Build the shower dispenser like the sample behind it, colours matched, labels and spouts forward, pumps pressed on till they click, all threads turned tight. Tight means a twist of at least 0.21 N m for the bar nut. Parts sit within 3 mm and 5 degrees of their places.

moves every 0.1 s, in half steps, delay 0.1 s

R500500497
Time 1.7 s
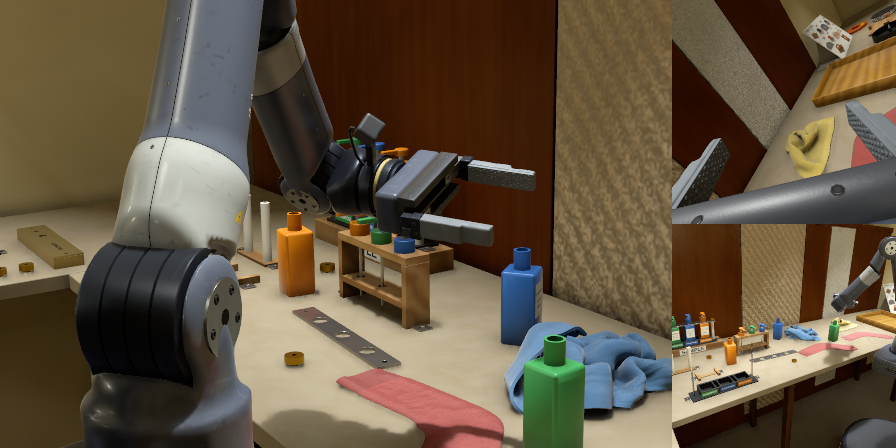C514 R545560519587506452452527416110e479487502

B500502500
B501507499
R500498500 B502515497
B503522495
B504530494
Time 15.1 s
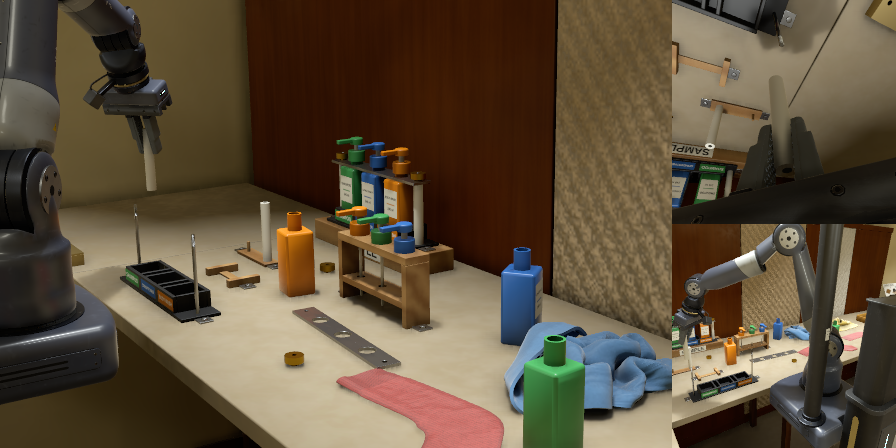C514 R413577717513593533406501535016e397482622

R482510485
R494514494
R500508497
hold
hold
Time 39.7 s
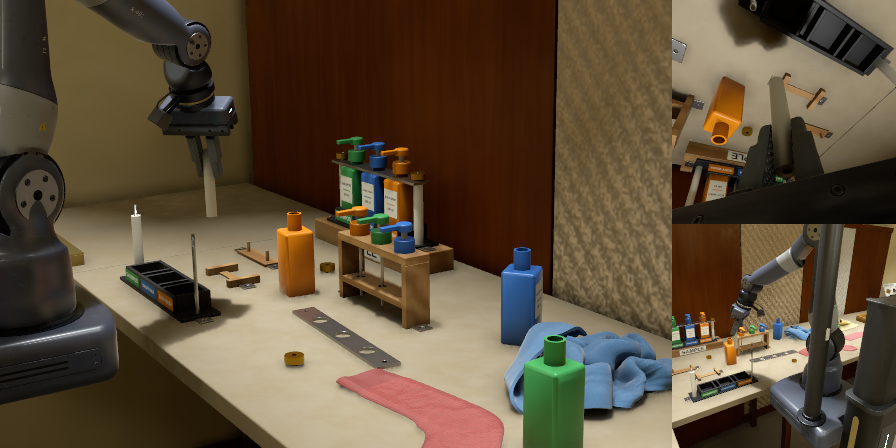C514 R446579671509594534403500525016e398476595

R477480421
R484498445
R493512473
R499516490499502499500
hold
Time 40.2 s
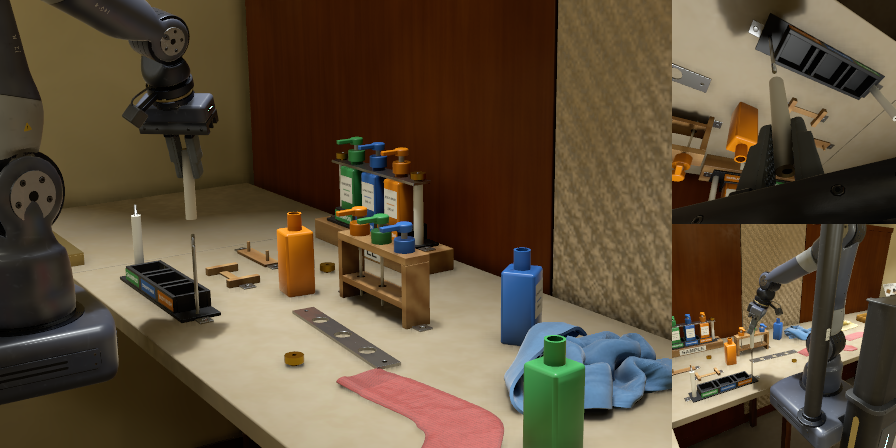C514 R442579658509594533403501526016e390476586

R501502499500500500500
hold
hold
R500500500
R500506500
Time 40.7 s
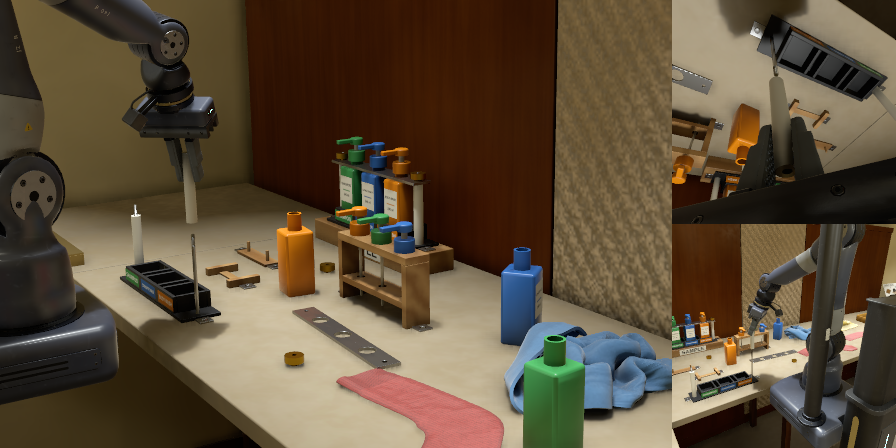C514 R442579658510594533403501526016e391476587

R500510500
R500512500
R500510500
R501510499
R501510499
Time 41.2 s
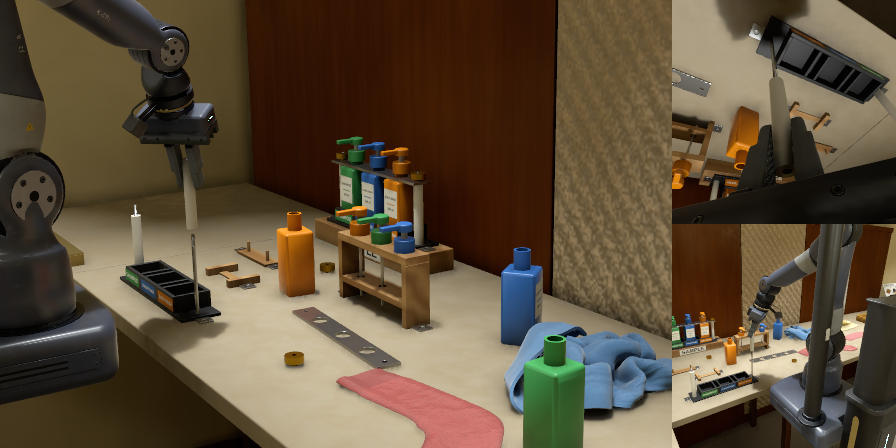C514 R442582658509594533403501526016e392476588

R501512499
R500512500
R499510499
R499510499
R501510499
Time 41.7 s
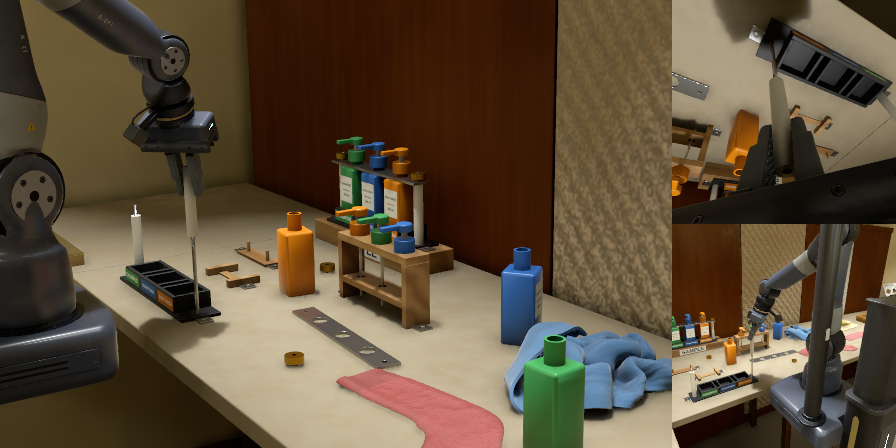C514 R442585659510594533403501526016e394476590

hold
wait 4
R500500500
hold
hold
R501516499
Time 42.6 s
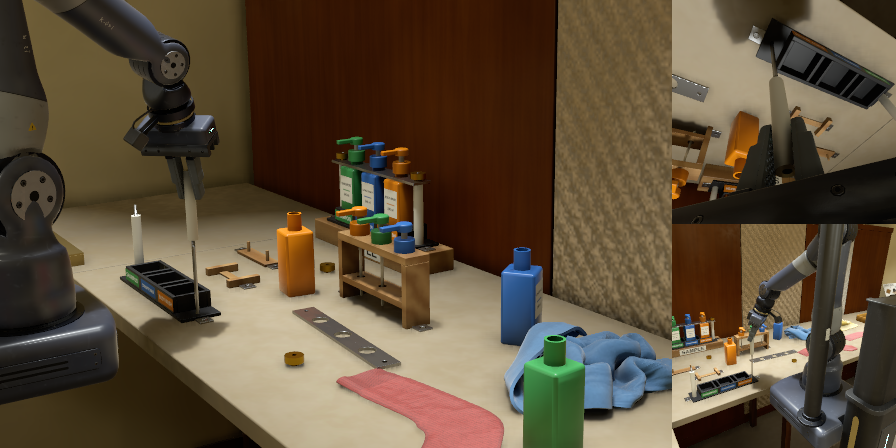C514 R442586659509594533403501526016e394476591

R501534499
R501546499
R501550499
R500552500
R499552499
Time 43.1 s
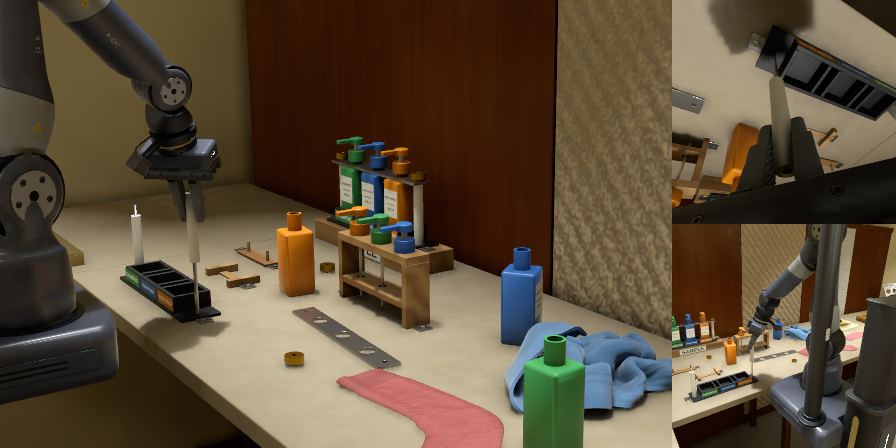C514 R442598659509594533403500526016e402477599

R500552497
R501552499
R501552499
R499550499
R500540497
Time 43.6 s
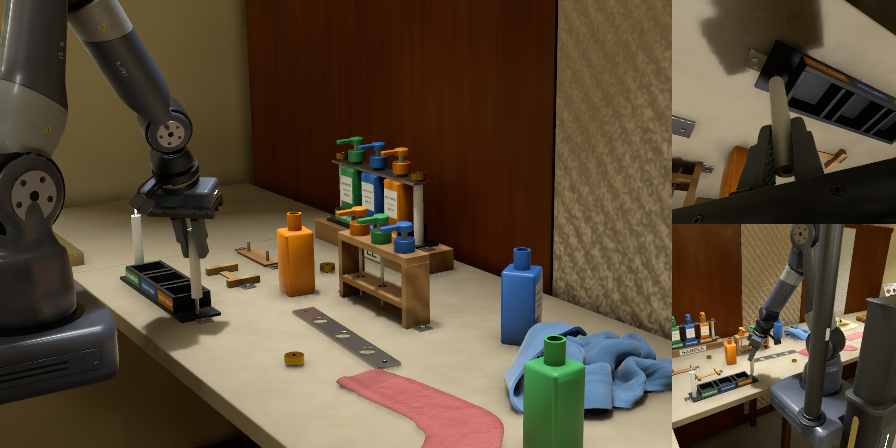C514 R442612659509594533403500526016e413481612

R500532497
R500518497
hold
hold
R501500499500500500518
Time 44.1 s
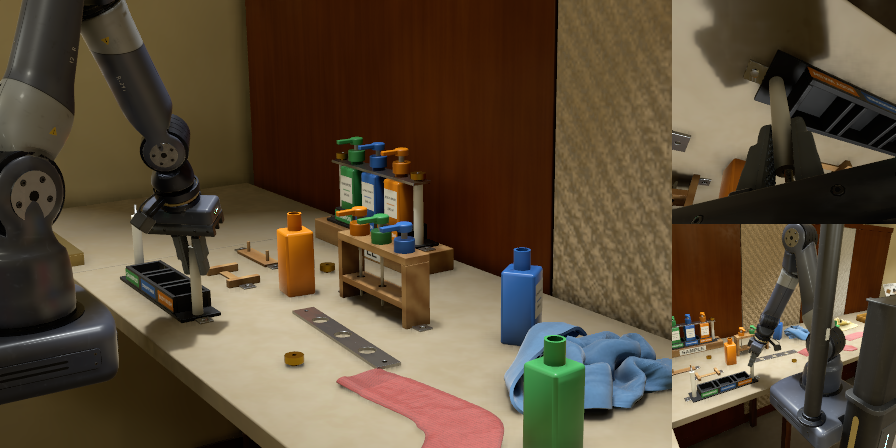C514 R442616659509594534403500526016e417483615

hold
hold
hold
R499496499
R496480496
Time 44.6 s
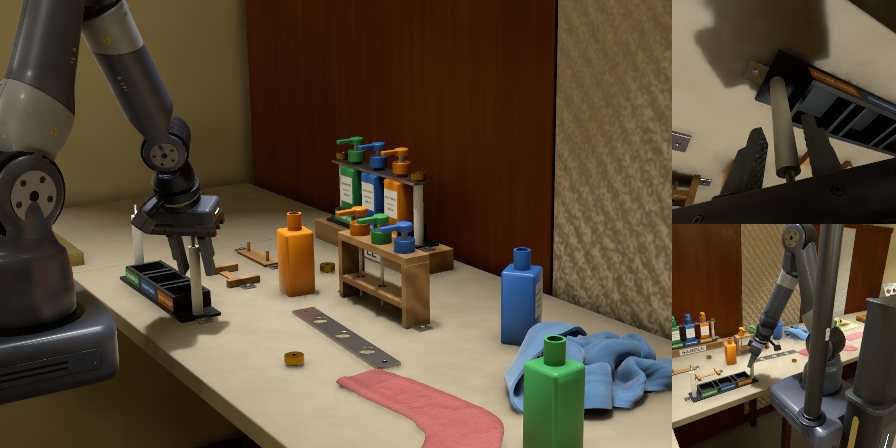C514 R442616659509594533403500526034e417483615

R496462490
R496438484
R497424480
R501430476499504501500
R513442470497510503500
